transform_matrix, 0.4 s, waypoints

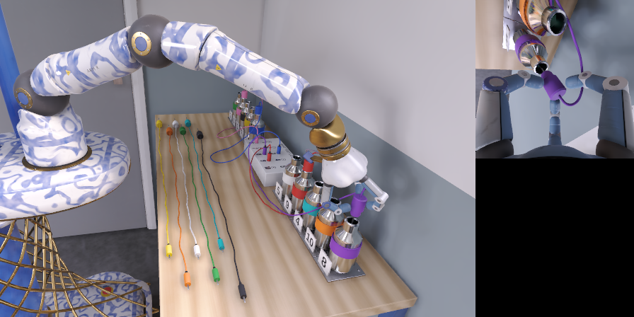R 721 -359 188, 53 -10 -84, 83 -13 54, 38, tips 0 -27 131, 23 13 132, -23 14 132. Base. Camera 317 -791 559, 25 85 -47, 97 -25 6
matrix: 0.161 0.830 0.534 0.721 0.987 -0.131 -0.095 -0.359 -0.009 0.542 -0.840 0.188; gripper: 0.038; thumb: 0.000 -0.027 0.131; index: 0.023 0.013 0.132; middle: -0.023 0.014 0.132
base: 0.000 0.000 0.000

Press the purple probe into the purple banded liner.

matrix: 0.161 0.830 0.535 0.721 0.987 -0.131 -0.095 -0.359 -0.009 0.543 -0.840 0.188; gripper: 0.029; thumb: 0.000 -0.026 0.132; index: 0.018 0.011 0.132; middle: -0.017 0.010 0.133
